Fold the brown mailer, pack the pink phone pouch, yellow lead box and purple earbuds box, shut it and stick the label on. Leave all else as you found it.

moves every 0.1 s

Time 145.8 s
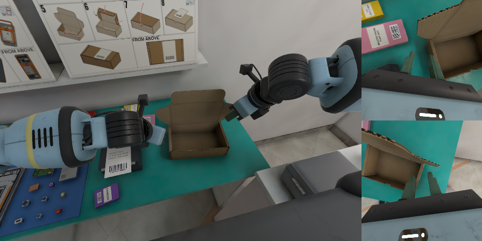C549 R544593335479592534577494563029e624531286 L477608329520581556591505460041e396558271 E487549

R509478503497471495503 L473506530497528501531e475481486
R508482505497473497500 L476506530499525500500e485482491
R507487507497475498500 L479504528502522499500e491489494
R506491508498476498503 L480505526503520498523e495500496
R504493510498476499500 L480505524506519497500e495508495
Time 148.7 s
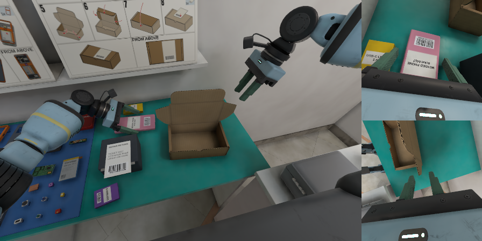C549 R549581347462593496489500599035e620530290 L452625352577563511514500401108e406576270 E487549

hold
hold
L500501500500500501494
hold
L500500500500500500494
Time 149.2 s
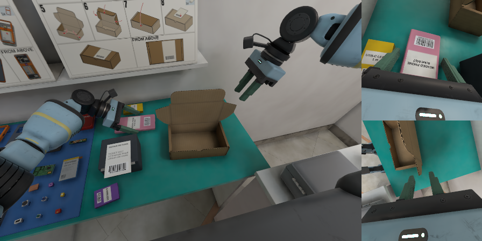C549 R549581347462593496489500599035e620530290 L452625353576564510514500401096e406576271 E487549

hold
L500500500500500500494
hold
L500500500500500500494
hold
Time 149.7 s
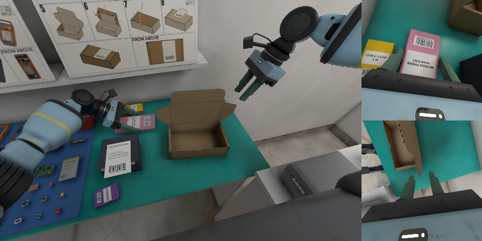C549 R549581347462593496489500599035e620530290 L452625353576564510514500401085e406576271 E487549

L500500500500500500494
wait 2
L500500500500500500494
hold
L500500500500500500494
hold
L500499500501500500500
L500496499505500501500
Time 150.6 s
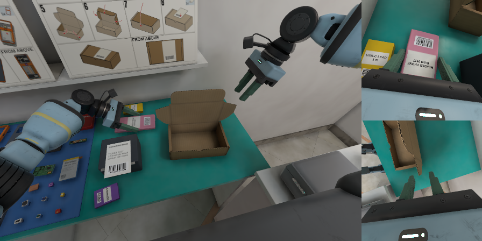C549 R549581347462593496489500599035e620530290 L452625352576564511514500401080e406576271 E487549

L499492499511500502500
L500486498516500502500
L500483496518500502500e471503479
L501479494518500502500e471500478
L501474491517500501500e473500478
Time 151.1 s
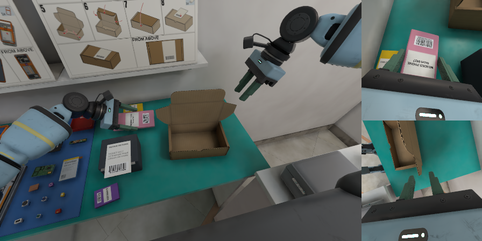C549 R549581347462592496489500599035e620530290 L452618351573562529513528405080e392578261 E487549

L499463486516501499500e473497476
L497452480514502497500e472492476
L498450471508503496500e473488476
L502454463503504496500e475487477
L511459458499505497500e480486482
